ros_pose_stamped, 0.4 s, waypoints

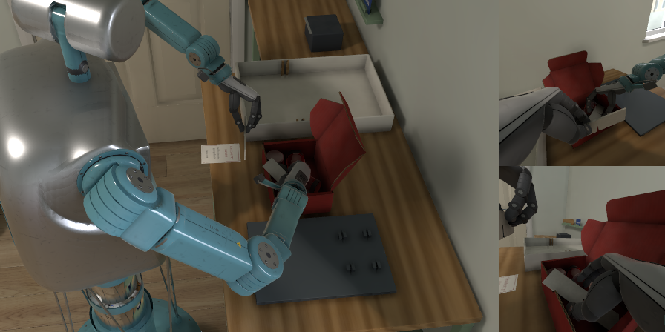R 504 47 857, -6 63 -78, 90 37 22, 43, tips 15 18 124, 21 76 125, 4 76 125. L 429 152 978, -18 -49 -86, -94 33 1, 0, tips 15 -40 123, 20 -53 126, 4 -54 125. Base. Camera -10 -899 2049, 27 63 -73, 92 -38 1
right_pose: {position: {x: 0.5038, y: 0.0472, z: 0.8565}, orientation: {x: -0.495, y: -0.802, z: -0.265, w: 0.203}}
right_gripper: {position: 0.0433}
right_thumb: {thumb_x: 0.0153, thumb_y: 0.0176, thumb_z: 0.1241}
right_index: {index_x: 0.0211, index_y: 0.0757, index_z: 0.1251}
right_middle: {middle_x: 0.0039, middle_y: 0.0761, middle_z: 0.1249}
left_pose: {position: {x: 0.4292, y: 0.1521, z: 0.9775}, orientation: {x: 0.559, y: -0.785, z: 0.151, w: 0.222}}
left_gripper: {position: 0.0000}
left_thumb: {thumb_x: 0.0148, thumb_y: -0.0401, thumb_z: 0.1234}
left_index: {index_x: 0.0204, index_y: -0.0527, index_z: 0.1258}
left_middle: {middle_x: 0.0043, middle_y: -0.0540, middle_z: 0.1247}
base: {forward: 0.0000, left: 0.0000, turn_left: 0.000}

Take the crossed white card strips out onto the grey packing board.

right_pose: {position: {x: 0.5031, y: 0.0501, z: 0.8514}, orientation: {x: -0.495, y: -0.802, z: -0.265, w: 0.203}}
right_gripper: {position: 0.0430}
right_thumb: {thumb_x: 0.0154, thumb_y: 0.0175, thumb_z: 0.1241}
right_index: {index_x: 0.0211, index_y: 0.0754, index_z: 0.1251}
right_middle: {middle_x: 0.0038, middle_y: 0.0760, middle_z: 0.1250}
left_pose: {position: {x: 0.4291, y: 0.1514, z: 0.9773}, orientation: {x: 0.559, y: -0.785, z: 0.151, w: 0.222}}
left_thumb: {thumb_x: 0.0162, thumb_y: -0.0510, thumb_z: 0.1195}
left_index: {index_x: 0.0201, index_y: -0.0433, index_z: 0.1221}
left_middle: {middle_x: 0.0040, middle_y: -0.0495, middle_z: 0.1223}
base: {forward: 0.0001, left: 0.0005, turn_left: 0.000}
